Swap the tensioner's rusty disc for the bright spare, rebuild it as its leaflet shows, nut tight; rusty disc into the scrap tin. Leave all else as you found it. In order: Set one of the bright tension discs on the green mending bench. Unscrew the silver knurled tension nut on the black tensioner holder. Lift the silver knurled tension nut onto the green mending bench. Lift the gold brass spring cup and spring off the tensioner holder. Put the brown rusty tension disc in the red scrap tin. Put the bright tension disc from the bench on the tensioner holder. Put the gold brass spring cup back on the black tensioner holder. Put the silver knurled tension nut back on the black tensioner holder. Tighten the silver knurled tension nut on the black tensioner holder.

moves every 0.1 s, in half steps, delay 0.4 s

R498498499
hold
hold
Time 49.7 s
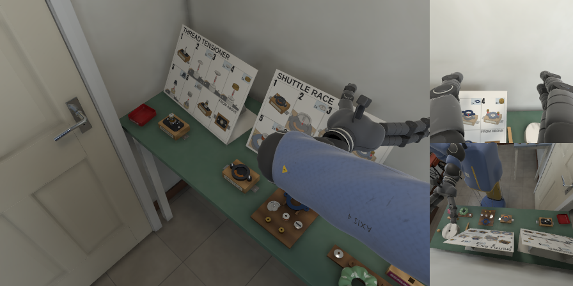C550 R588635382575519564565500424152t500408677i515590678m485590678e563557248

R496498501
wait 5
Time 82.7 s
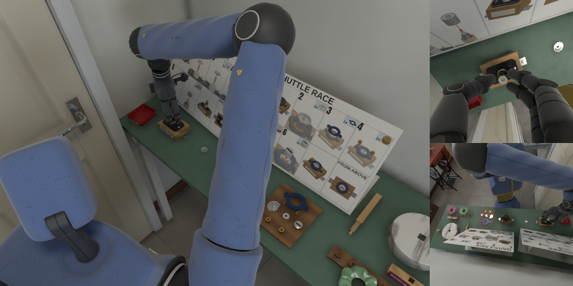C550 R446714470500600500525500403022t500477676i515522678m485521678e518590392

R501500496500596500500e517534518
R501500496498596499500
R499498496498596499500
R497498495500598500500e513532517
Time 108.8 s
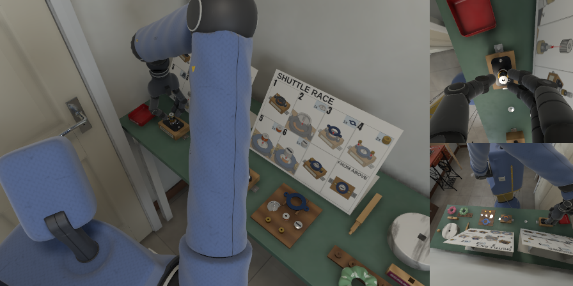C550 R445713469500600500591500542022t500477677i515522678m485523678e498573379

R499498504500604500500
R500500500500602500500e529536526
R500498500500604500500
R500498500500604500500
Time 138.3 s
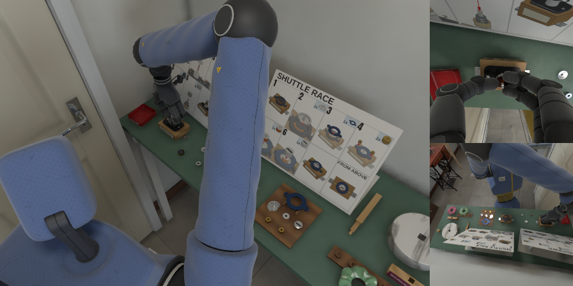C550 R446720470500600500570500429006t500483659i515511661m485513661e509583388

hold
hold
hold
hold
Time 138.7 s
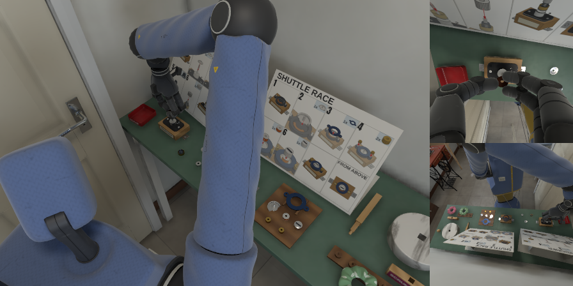C550 R446711470500600500570500429006t500483659i515511661m485513661e508579384

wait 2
R496474501502496501500
R491454501506488502500
R482458503514470502500
R473476506523452501500
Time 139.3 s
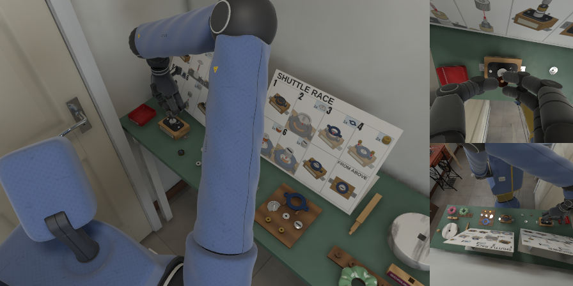C550 R446711470500600500570500429006t500483659i515511661m485513661e507579384

R470488509529444501500
R467494510532438500500t500503498e503476472
R465498512533436496500i500496497m500495497
R461500511533432494500t500504498
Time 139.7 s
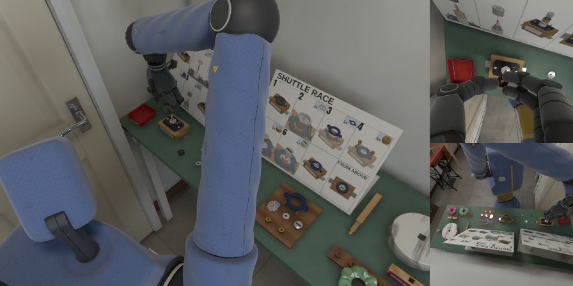C550 R444704471498600507581506442006t500483659i515511661m485513661e507575379

R460504514530426493500
R458506518524422491500e499500502
R458508518517420493500e501508511
R458508518512420495500
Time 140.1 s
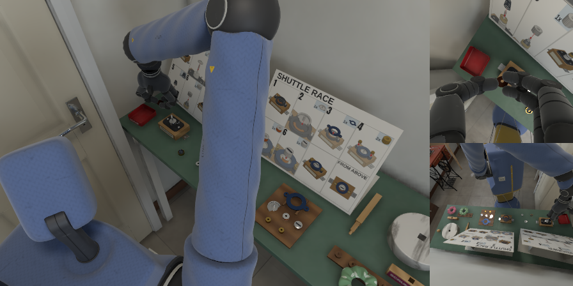C550 R436703474492596528598512487006t500483659i515511661m485513661e506569373

R460510519509424499500
R465512518506430502500
R469514517503438503500
R472516514505446504500e507534536
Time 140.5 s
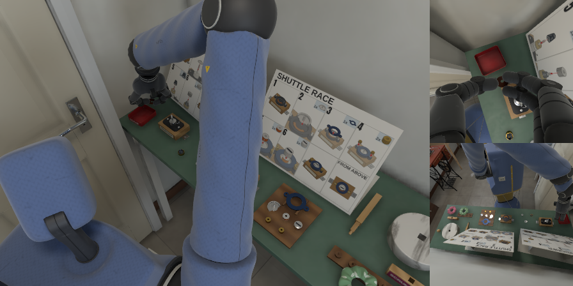C550 R427705478479592534589504545006t500483659i515511661m485513661e505568372

R480522508505462504500e503528530
R486526504503478503500
R493526502501490503500
R497522501t500503499i500497498m500496498
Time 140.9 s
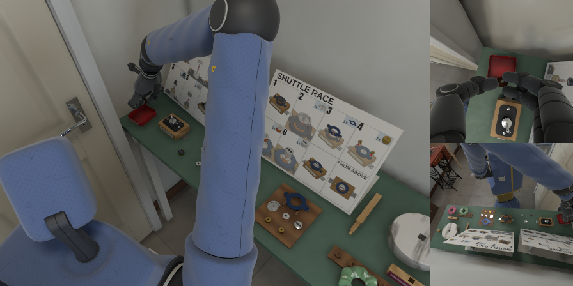C550 R420708482464590523556501583006t500483659i515511661m485513661e507574379

R500512500
R499504497
hold
hold
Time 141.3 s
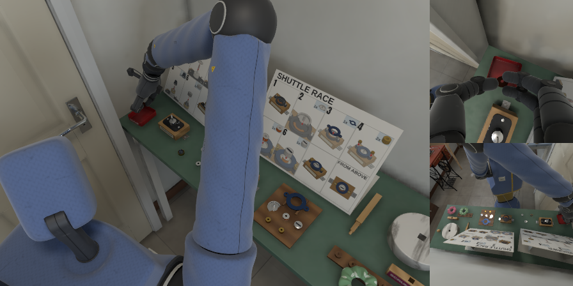C550 R418714483459589519542500591006t500483659i515511661m485513661e507579384

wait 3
R491516503
R482534505
R477544505
R480542504
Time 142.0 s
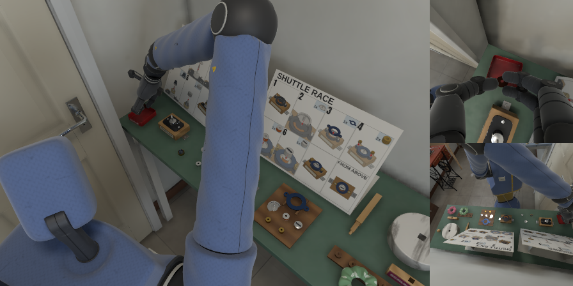C550 R418715483459589519543500590006t500483659i515511661m485513661e508580385

R482536503
R487526502
R492512499
R496502499
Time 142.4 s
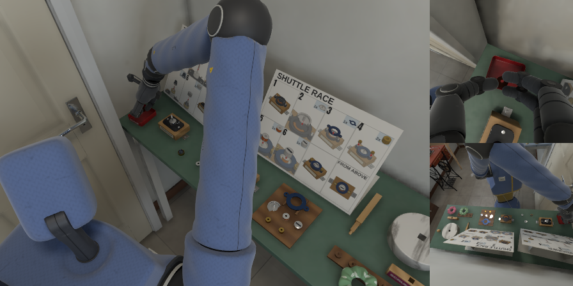C550 R415720484459589519543500590006t500483659i515511661m485513661e506584389

hold
hold
Rt500502499i500498498m500498498
Rt500498499i500504499m500503498
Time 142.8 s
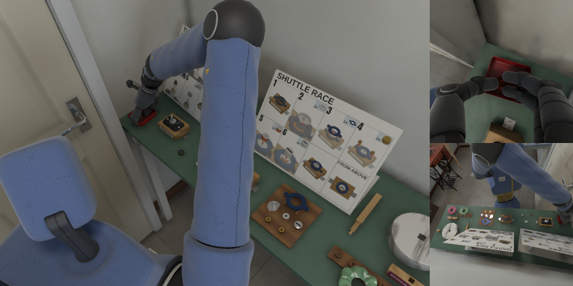C550 R412728485459589519543500590006t500483659i515511661m485513661e504587393

Rt500493501i500510499m500509499
Rt500492501i500512499m500510499
Rt500494500i500510500m500508500
Ri500505500
hold
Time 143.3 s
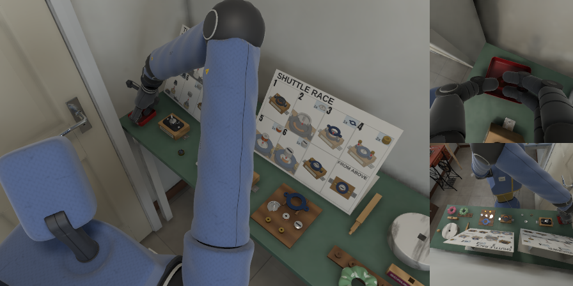C550 R412727485459589519543500590008t500482658i515513660m485514660e503587393

hold
R499484497
R499458497
R501436496501504498500e500470473
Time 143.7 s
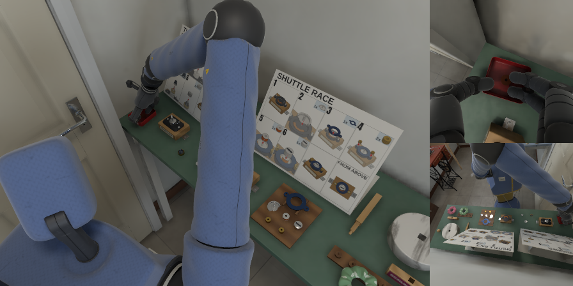C550 R412727485459589519543500590026t500475658i515524660m485523660e503587393

R509430490501510498500e501462463
R521436481501520496500
R534446471504532495500
R543454463506542496500
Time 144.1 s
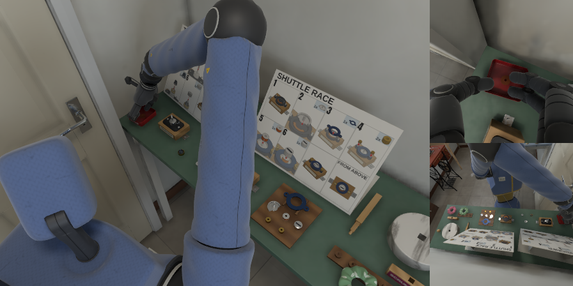C550 R412722485459589520543500590026t500475658i515524660m485524660e504585391

R551458458507548498500
R557458453507554498500
R560460452508556502500e537468445
R565466447506560508500e553478452
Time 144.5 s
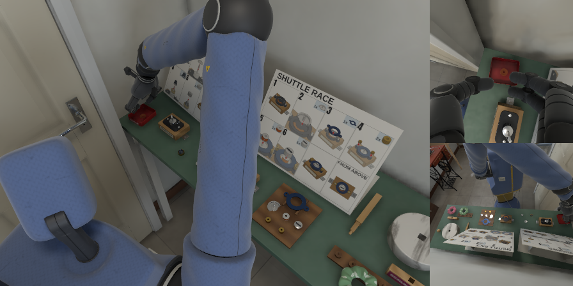C550 R418709481466590529559497580026t500475658i515524660m485524660e505575380

R580472442501568515500
R585482437493572521500
R585500437482570524500e558496462
R579516443474564521500e553506479
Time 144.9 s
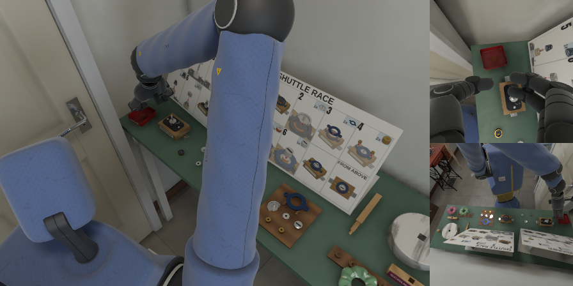C550 R432700470480587545587495549026t500475658i515524660m485524660e510565365

R568526452467558517500e545514498
R559530460463552511500e534518511
R553532467464546507500e523520520
R548534469465544504500e515522526
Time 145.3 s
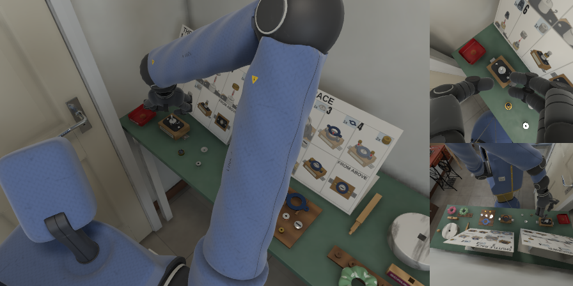C550 R451698457490588546599512499026t500475658i515524660m485524660e524561354

R546532469464542501500e509522530
R538530472466538500500e505522531
R532530479473530498500
R524530483480522496500
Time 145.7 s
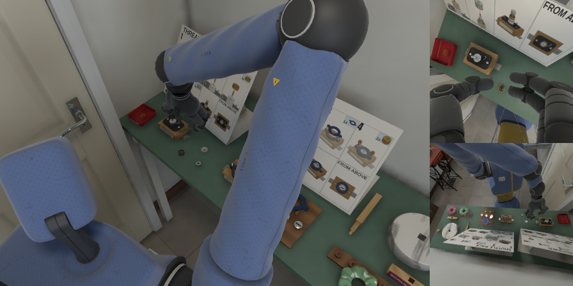C550 R464705448495596526589516458026t500475658i515524660m485524660e533564354

R514526488486516498500
R507526492492510498500
R503526497496504499500
R501526498498502499500
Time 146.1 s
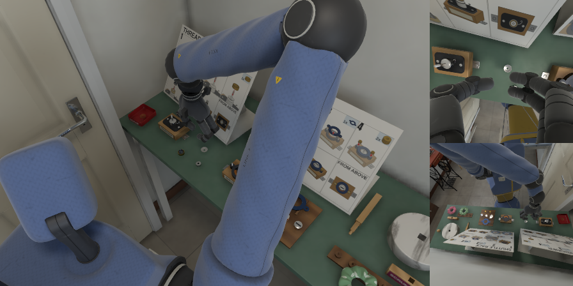C550 R473712441499600505575504434026t500475658i515524660m485524660e535569359

R498526499
R496518499
hold
hold
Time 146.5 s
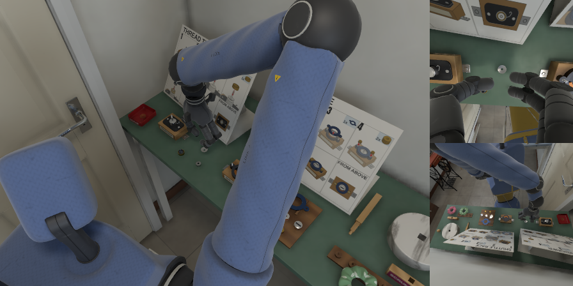C550 R475718440500600500571500429026t500475658i515524660m485524660e535572364

R498498499
hold
hold
hold
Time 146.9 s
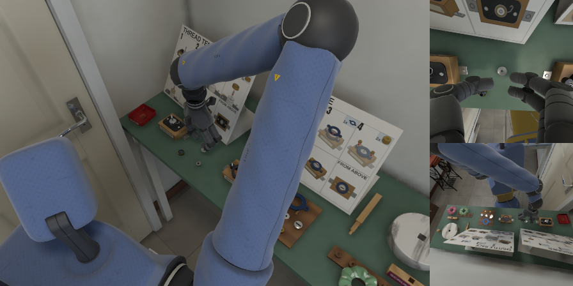C550 R475722440500600500570500429026t500475658i515524660m485524660e536574367

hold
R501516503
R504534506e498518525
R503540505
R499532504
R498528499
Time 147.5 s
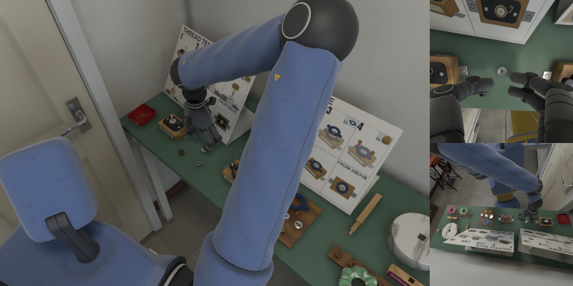C550 R475722440500600500570500429026t500475658i515524660m485524660e536574367

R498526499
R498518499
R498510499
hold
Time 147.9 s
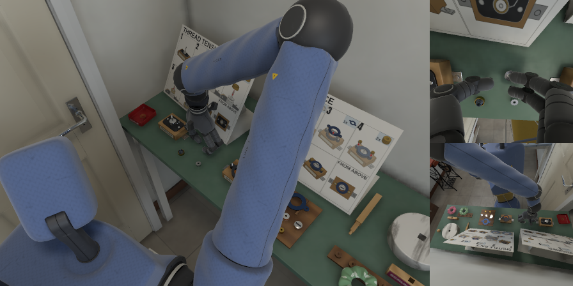C550 R476730441500600500570500429026t500475658i515524660m485524660e536578371

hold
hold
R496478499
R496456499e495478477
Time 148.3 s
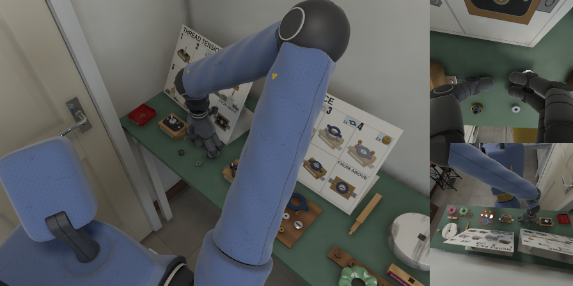C550 R476734441500600500570500429026t500475658i515524660m485524660e536581374

R499446497
R499446497
R498458499
R497472501
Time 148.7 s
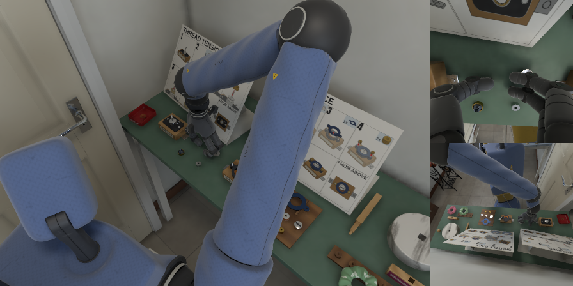C550 R476732441500600500570500429026t500475658i515524660m485524660e536580373

R498486499
hold
hold
R496498499
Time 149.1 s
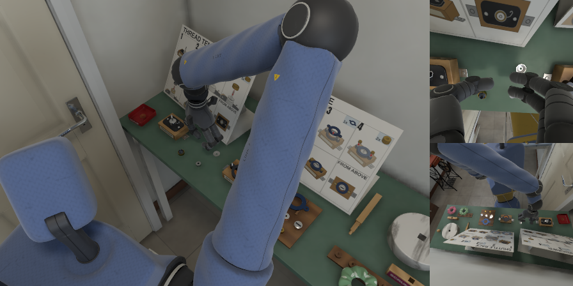C550 R476722441500600500570500429026t500475658i515524660m485524660e536574367

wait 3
R516502490
R533504481
R541504477
R538504479e538512487
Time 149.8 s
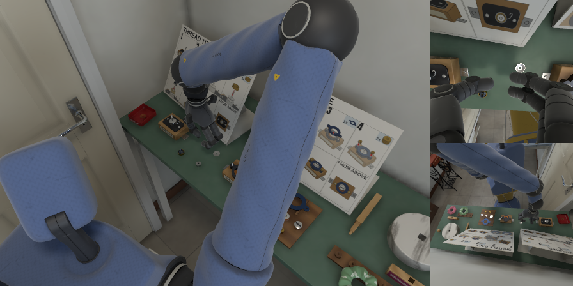C550 R476721441500600500570500429026t500475658i515524660m485524660e536574366

R528504484e540518494
R518502489e535520501
R508500494e520514504
Re504508506
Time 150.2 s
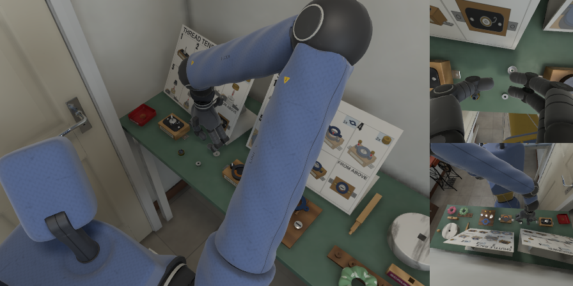C550 R482722438500600500570500429026t500475658i515524660m485524660e541574363

hold
hold
hold
R498498499
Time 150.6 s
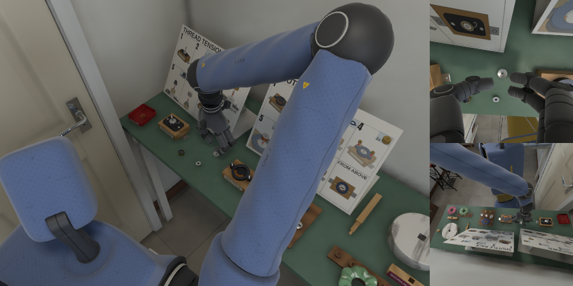C550 R487723436500600500570500429026t500475658i515524660m485524660e548577362

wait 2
R498516499
R498532499
R500536500
R498530499
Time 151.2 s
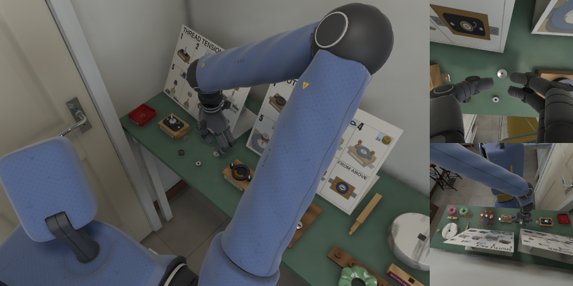C550 R487723436500600500570500429026t500475658i515524660m485524660e548577362

R499526497501498498500
R499524497
R496518499500500500500
R498510499
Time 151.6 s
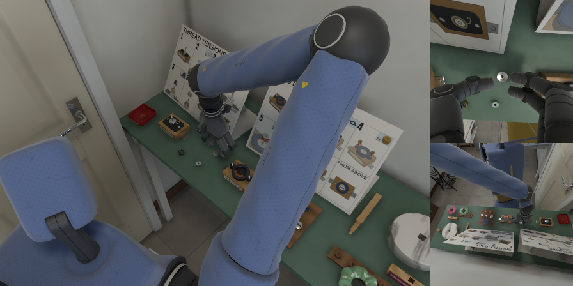C550 R487728436500600500570500429026t500475658i515524660m485524660e549580365

hold
hold
hold
Rt500507500i500495500m500495500
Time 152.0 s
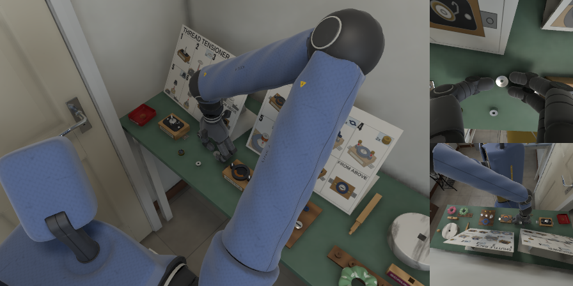C550 R487734435500600500571500430026t500475658i515524660m485524660e549583369

hold
Ri500495500m500495500
Rt500503500i500495500m500495500
Rt500502500i500495500m500495500
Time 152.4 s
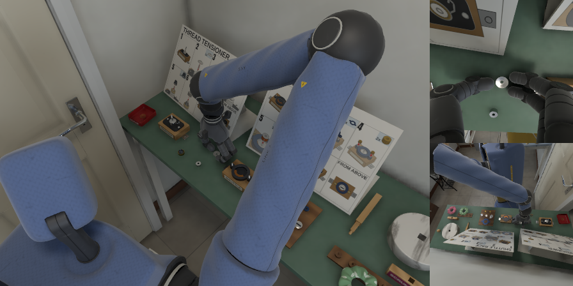C550 R487734435500600500571500429026t500475658i515524660m485523660e549583369

R496500499t500502500i500495500m500495500
Rt500498500i500495500m500499500
R498500499i500495500
Ri500495500m500501500
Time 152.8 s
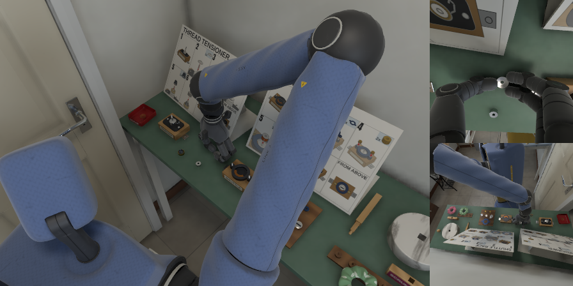C550 R487734435500600500571500429012t500482659i515517660m485517660e549583369

Ri500495500
Rt500502500i500501500m500499500
Rt500504499i500500499m500497499
R496494499
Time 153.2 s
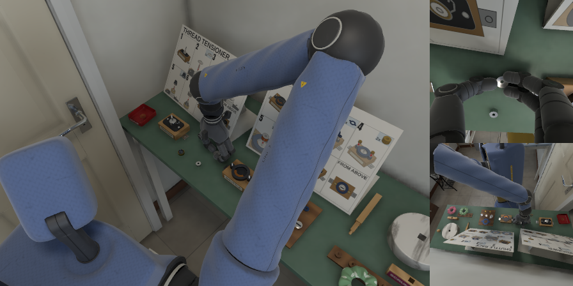C550 R487735435500600500571500429010t500481658i515511660m485515660e549584369

R498488499t500502499
R498476499t500502499i500498499e495488488
R498462499m500497499
R497458497
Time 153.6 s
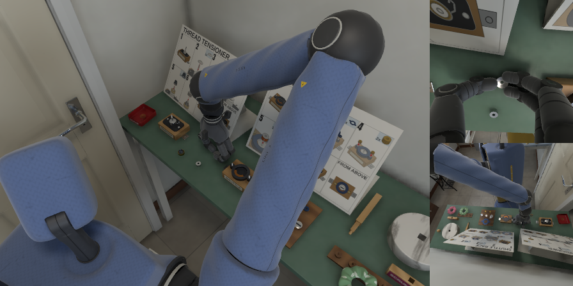C550 R487734436500600500571500429008t500482658i515510660m485515660e549584369

R496464499
R498476499
R498488499
hold
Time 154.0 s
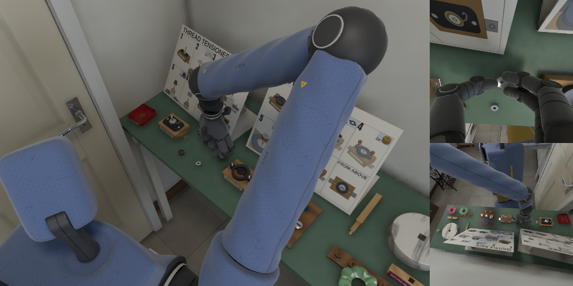C550 R487729436500600500571500429007t500482659i515510659m485515660e548581366

hold
hold
hold
hold
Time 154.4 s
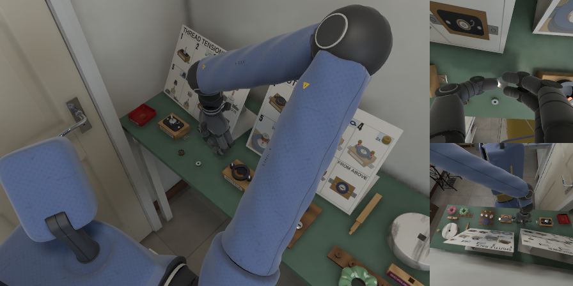C550 R487725436500600500571500429007t500482659i515510659m485515660e548578363

hold
R496470499
R494444500e493476470
R486436506504500499500e489472469
R472442516508500501500e488480479
R452452533516500503500e483486493
R433462544520500502500
R423466549520500502500
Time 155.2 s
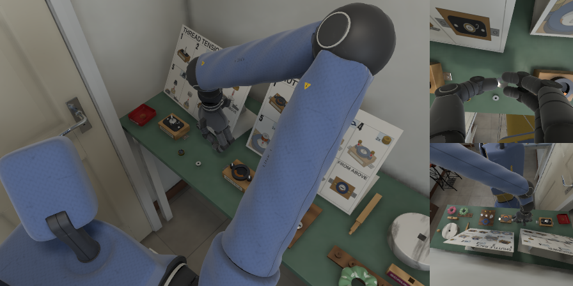C550 R487719436500600500571500429007t500482659i515510659m485515660e548575359

R418466553518500504500t500503499i500499500m500497499e457494524
R415470557508500501500
R415474557496500499500t500504498m500496498
R413478560485500500500
